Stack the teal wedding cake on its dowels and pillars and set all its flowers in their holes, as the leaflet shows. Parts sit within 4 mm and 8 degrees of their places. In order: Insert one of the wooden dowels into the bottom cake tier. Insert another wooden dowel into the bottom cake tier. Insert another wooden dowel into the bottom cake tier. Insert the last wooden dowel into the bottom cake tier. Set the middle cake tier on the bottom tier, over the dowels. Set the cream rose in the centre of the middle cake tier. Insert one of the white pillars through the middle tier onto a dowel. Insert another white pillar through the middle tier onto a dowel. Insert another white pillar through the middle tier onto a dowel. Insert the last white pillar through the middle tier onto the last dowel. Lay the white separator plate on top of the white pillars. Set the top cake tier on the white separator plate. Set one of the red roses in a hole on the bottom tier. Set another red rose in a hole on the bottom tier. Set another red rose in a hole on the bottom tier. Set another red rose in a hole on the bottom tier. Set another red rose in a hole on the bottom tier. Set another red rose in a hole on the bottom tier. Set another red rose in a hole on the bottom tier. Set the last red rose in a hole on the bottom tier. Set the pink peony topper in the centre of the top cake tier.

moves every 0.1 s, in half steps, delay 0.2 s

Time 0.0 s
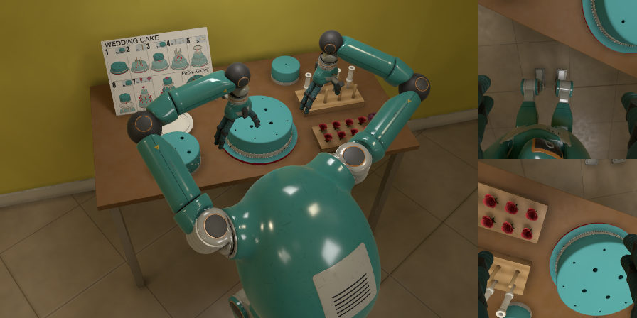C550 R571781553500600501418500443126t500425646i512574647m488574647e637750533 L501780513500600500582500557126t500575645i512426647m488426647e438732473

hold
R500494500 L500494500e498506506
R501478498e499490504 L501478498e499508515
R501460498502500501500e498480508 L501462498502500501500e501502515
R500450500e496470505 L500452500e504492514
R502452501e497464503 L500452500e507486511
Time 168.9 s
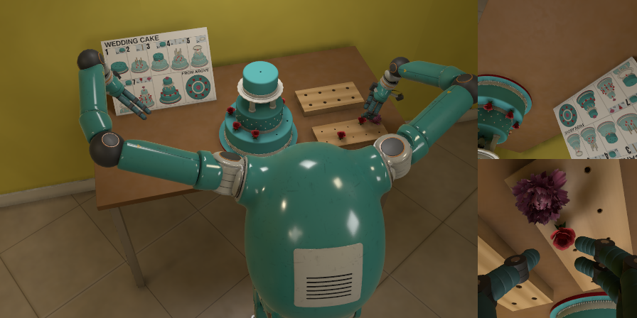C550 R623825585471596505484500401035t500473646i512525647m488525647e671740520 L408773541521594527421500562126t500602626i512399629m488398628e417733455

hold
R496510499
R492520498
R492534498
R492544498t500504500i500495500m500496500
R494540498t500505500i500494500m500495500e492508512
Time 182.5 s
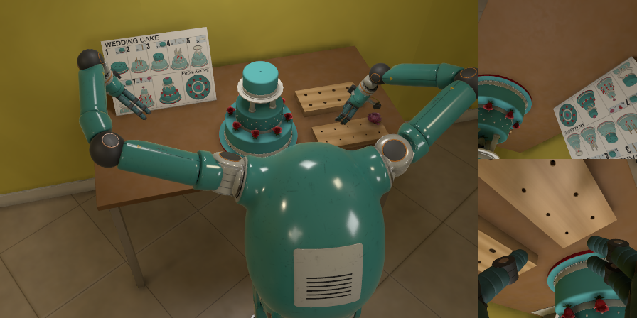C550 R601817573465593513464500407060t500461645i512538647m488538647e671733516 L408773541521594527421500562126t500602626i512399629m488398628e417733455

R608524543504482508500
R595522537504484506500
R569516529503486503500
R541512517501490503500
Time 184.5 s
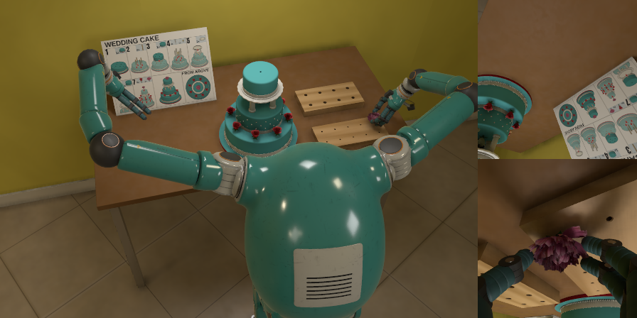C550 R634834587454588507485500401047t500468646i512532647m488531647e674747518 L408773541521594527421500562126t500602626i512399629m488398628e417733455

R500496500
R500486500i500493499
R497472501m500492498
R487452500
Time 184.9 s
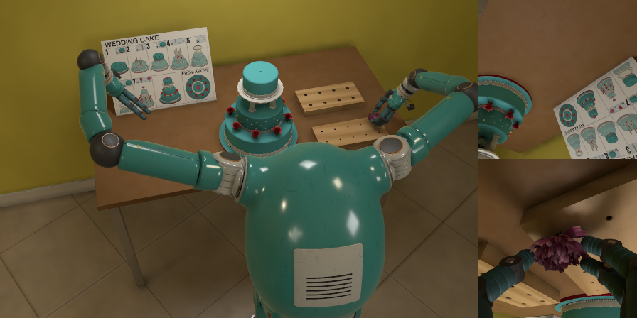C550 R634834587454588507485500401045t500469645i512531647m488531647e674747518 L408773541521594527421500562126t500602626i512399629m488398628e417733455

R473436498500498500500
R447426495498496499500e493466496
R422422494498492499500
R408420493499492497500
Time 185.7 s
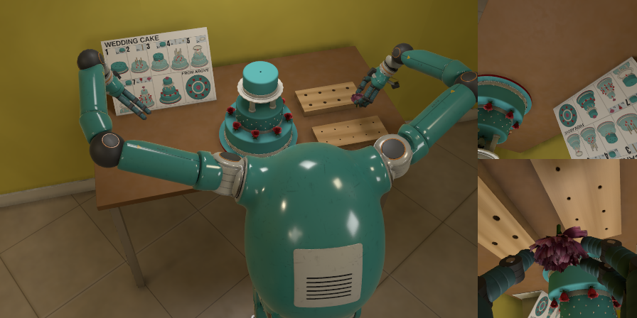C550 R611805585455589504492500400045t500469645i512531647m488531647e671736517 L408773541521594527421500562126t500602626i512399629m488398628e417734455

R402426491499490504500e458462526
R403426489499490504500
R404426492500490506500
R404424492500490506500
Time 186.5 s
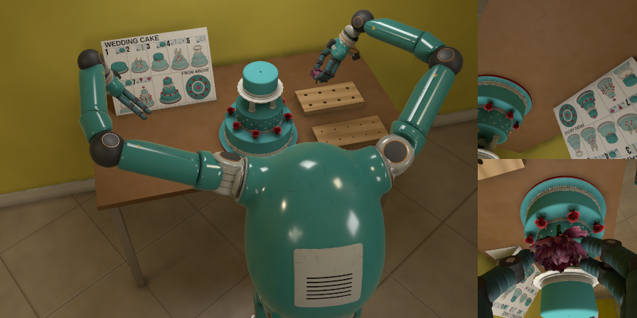C550 R569773581452588497506500400045t500469645i512531647m488531647e651722529 L408773541521594527421500562126t500602626i512399629m488398628e417733455

R401428495500488500500e409468521
R394440495500488500500
R391454494500490500500
R393476493500490500500
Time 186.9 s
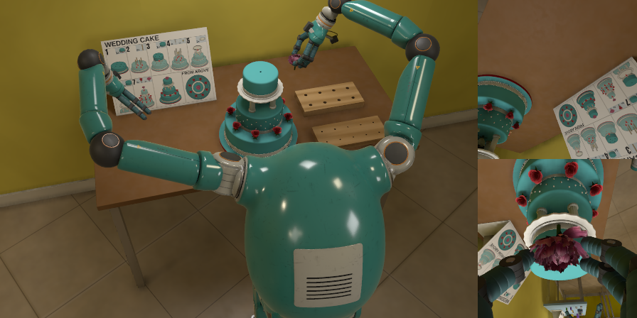C550 R548757580453588493514500401045t500469645i512531647m488531647e634715534 L408773541521594527421500562126t500602626i512399629m488398628e417733455

R404496492500490500500
R435506494500494500500
R465506497
R484504499502498501500
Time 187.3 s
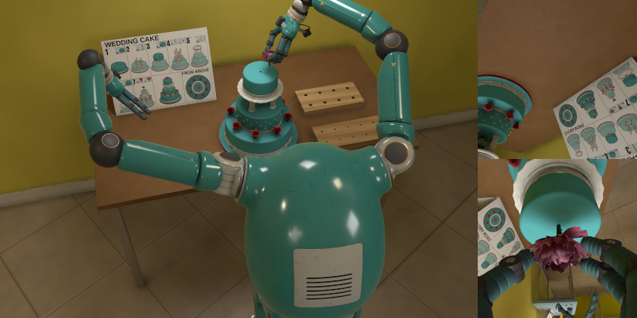C550 R526753578454588489522499402045t500469645i512531647m488531647e612714538 L408773541521594527421500562126t500602626i512399629m488398628e417733455

R492502499
R494502498
R498500499
R500500500
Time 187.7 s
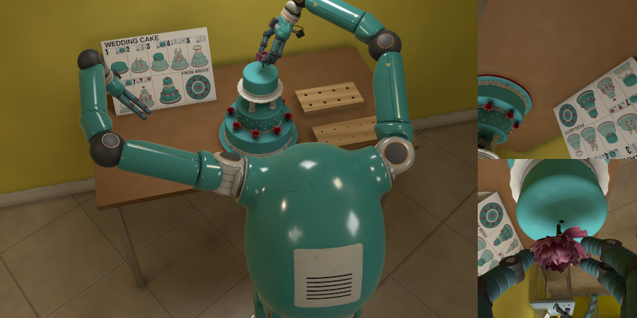C550 R523753578454588489523500403045t500469645i512531647m488531647e608715539 L408773541521594527421500562126t500602626i512399629m488398628e417733455

hold
R500502500
R499508496502500507500
R497516491505500512500
R498526493503500509500
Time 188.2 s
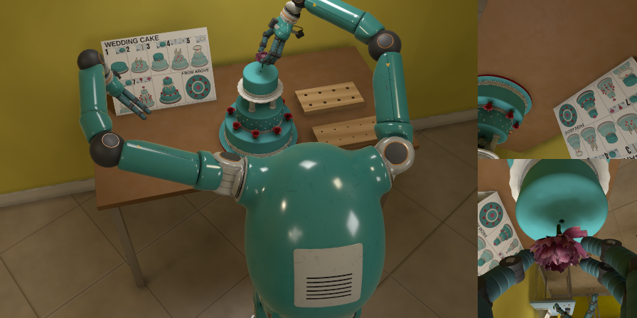C550 R522754578454588490523500403045t500469645i512531647m488531647e607715539 L408773541521594527421500562126t500602626i512399629m488398628e417733455

R499532497
R500534500e508504502
R500528500
R500516500
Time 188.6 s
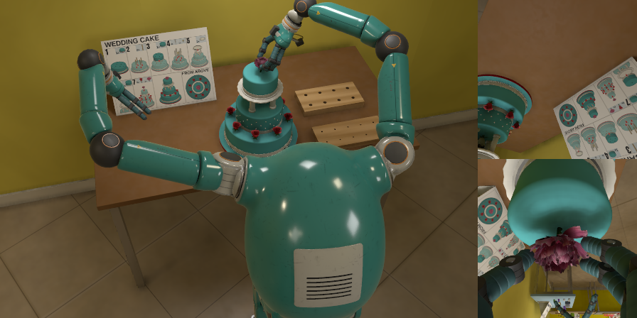C550 R522760577449586491523503403045t500469645i512531647m488531647e613717540 L408773541521594527421500562126t500602626i512399629m488398628e417733455

hold
hold
hold
R503502503t500507499i500494499m500495499
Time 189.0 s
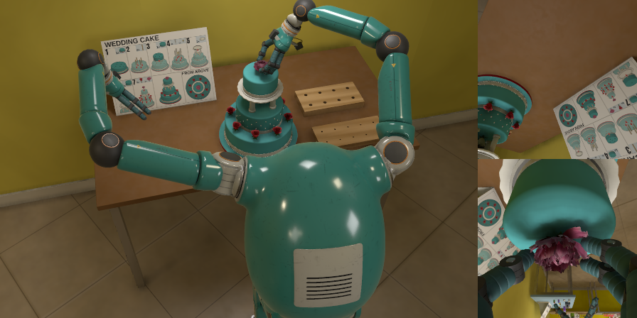C550 R522762576449585491523503403045t500469645i512531647m488531647e614717540 L408773541521594527421500562126t500602626i512399629m488398628e417733455

Rt500502500i500498500m500498500
Rt500499500i500501500m500501500
R504500501t500498500i500502500m500502500
Rt500497500i500503500m500503500
R502496501t500496500i500504500m500504500
R504488501t500494500i500505500m500505500
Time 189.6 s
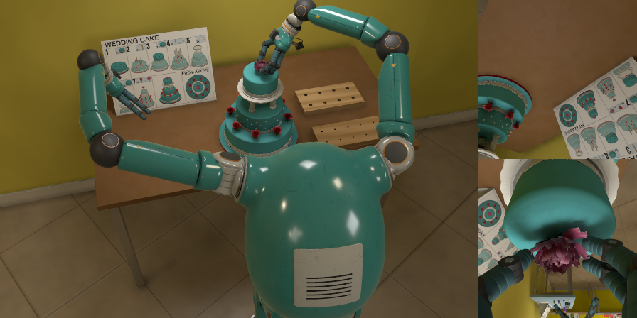C550 R522762577449586491523503403049t500467646i512533647m488533647e614717540 L408773541521594527421500562126t500602626i512399629m488398628e417733455

R510478501t500496500i500503500m500503500
R529466501501504498500t500489500i500510500m500510500
R551458500500510494500t500483500i500518500m500517500
R578462498500514487500t500481500i500520500m500520500
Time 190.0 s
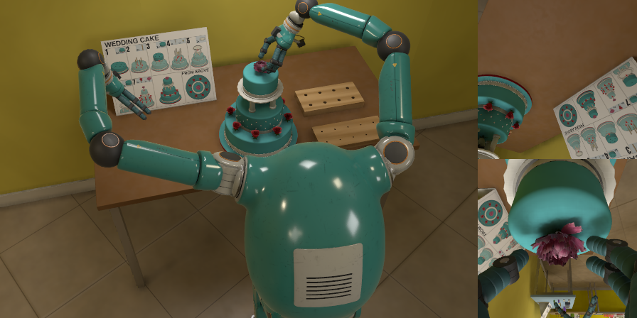C550 R524759577449586491523503403059t500462646i512537647m488537647e614716539 L408773541521594527421500562126t500602626i512399629m488398628e417733455

R601470495499518483500
R611482494500520481500
R614492493497518482500
R606498492497516484500e564504477
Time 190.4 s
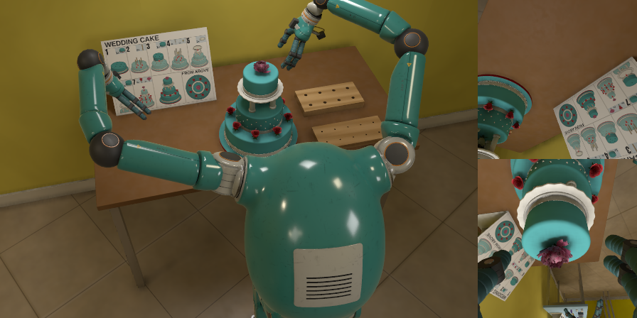C550 R542752577457590497511502401097t500443646i512557647m488557647e625711534 L408773541521594527421500562126t500602626i512399629m488398628e417733455

R592498494497516484500t500499500e557516485
R566500496497512489500e539514491
R539498498498506493500
R517500499499502496500
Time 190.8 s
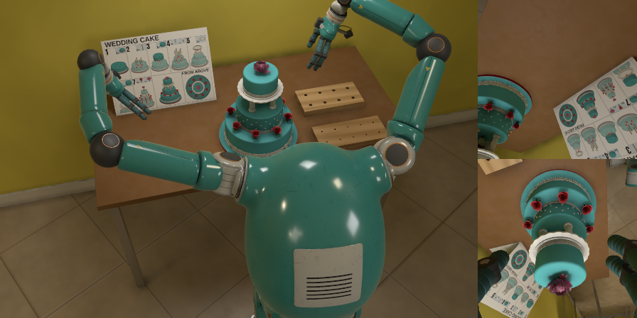C550 R564751575467594501498500400100t500441646i512558647m488558647e639711529 L408773541521594527421500562126t500602626i512399629m488398628e417733455

hold
hold
hold
hold
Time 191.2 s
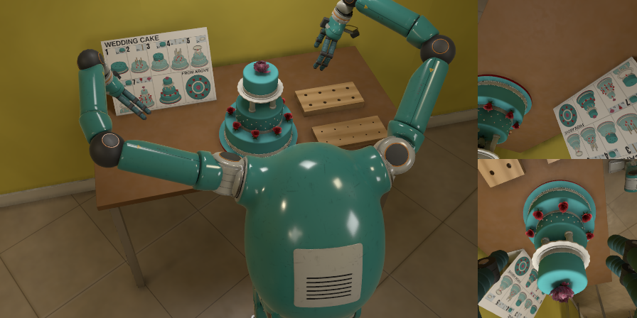C550 R568751575469595501497500400100t500441646i512558647m488558647e642711528 L408773541521594527421500562126t500602626i512399629m488398628e417733455

hold
R498500499
hold
hold
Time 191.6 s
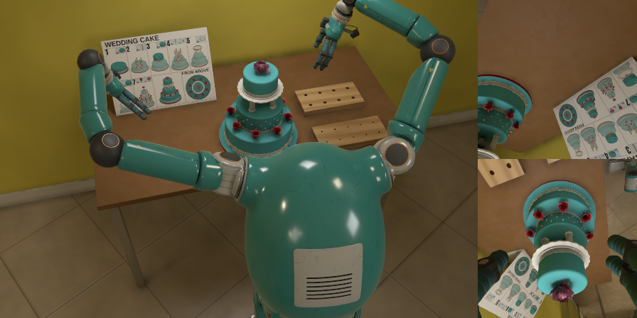C550 R568751575469595501497500400100t500441646i512558647m488558647e642711528 L408773541521594527421500562126t500602626i512399629m488398628e417733455

hold
hold
hold
hold
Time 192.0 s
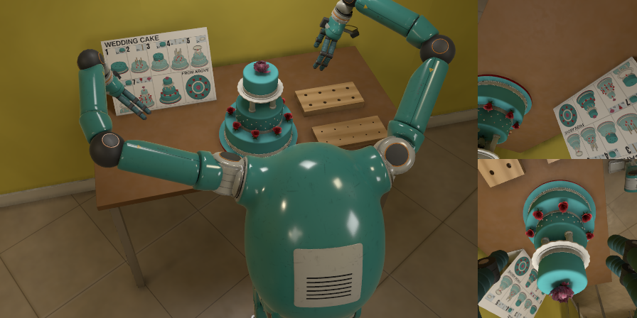C550 R568751575469595501497500400100t500441646i512558647m488558647e642711528 L408773541521594527421500562126t500602626i512399629m488398628e417733455

done
